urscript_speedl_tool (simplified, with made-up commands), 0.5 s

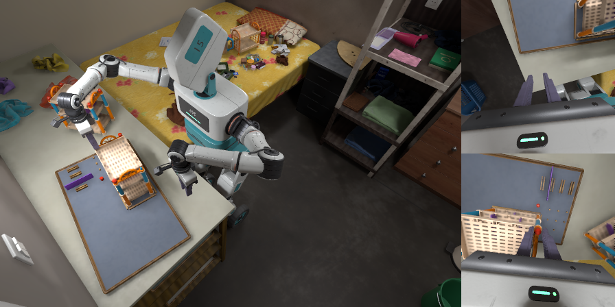R -594 958 761, 0 100 0, -59 0 81, 24. L -150 956 531, 0 100 0, -59 0 81, 27. Base. Camera 1218, 2 80 60, 100 -3 0

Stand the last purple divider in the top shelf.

right: speedl(in_tool([0.037, 0.007, -0.055, 0.01, 0.04, 0.00]), a=5)
right: rq_move(207)
left: speedl(in_tool([0.000, 0.000, 0.000, 0.00, 0.00, 0.00]), a=5)
left: rq_move(200)
set_base([0.000, 0.000, 0.000])
